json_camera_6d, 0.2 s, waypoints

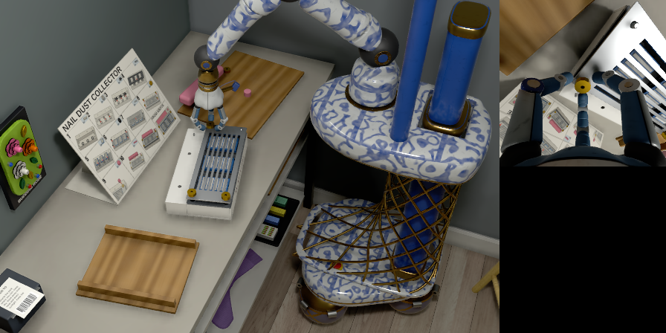R -122 -133 2065, 0 70 72, -4 72 -70, 35, tips 0 -26 146, 22 13 147, -22 13 146. Base. Camera 1462, -1 -71 -71
{"arm": {"position": [-0.122, -0.133, 2.065], "rotation": [0.999, 0.029, -0.023, -0.037, 0.718, -0.695], "gripper": 0.035, "thumb": [0.000, -0.026, 0.146], "index": [0.022, 0.013, 0.147], "middle": [-0.022, 0.013, 0.146]}, "base": [0.000, 0.000, 0.000]}

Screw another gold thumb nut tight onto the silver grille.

{"arm": {"position": [-0.121, -0.132, 2.065], "rotation": [0.880, -0.339, 0.334, 0.475, 0.627, -0.617], "gripper": 0.035, "thumb": [0.000, -0.026, 0.146], "index": [0.022, 0.012, 0.147], "middle": [-0.022, 0.013, 0.147]}, "base": [0.000, 0.000, 0.000]}
